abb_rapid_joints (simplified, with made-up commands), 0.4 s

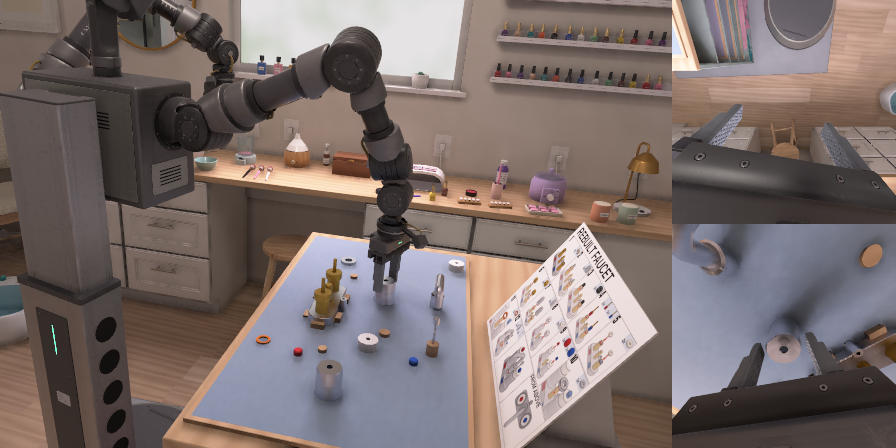R joints -4 121 -63 109 -19 14 20, 187 -680 57, 0 1 -100, -99 17 0, 58. L joints 147 -10 -132 99 -28 48 -156, 456 -21 299, 0 0 -100, 0 100 0, 110. Torso joints 786. Base. Camera -862 -1024 619, 85 39 -36, 44 -90 6
T_ROB_R: MoveAbsJ [-4.3,121.3,-63.4,109.3,-18.9,13.5,19.5], v10, fine, tool0;
T_ROB_R: g_MoveTo 58.4;
T_ROB_L: MoveAbsJ [146.6,-9.7,-132.3,98.6,-27.8,48.0,-155.6], v10, fine, tool0;
T_ROB_L: g_MoveTo 110.0;
Set_torso [786.1];
Set_base [0.0,0.0,0.0];

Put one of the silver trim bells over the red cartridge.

T_ROB_R: MoveAbsJ [-4.8,119.6,-63.1,108.6,-18.9,12.3,19.3], v30, fine, tool0;
T_ROB_L: MoveAbsJ [146.6,-9.8,-132.3,98.5,-27.8,48.0,-155.6], v10, fine, tool0;
Set_base [0.2,0.0,0.0];
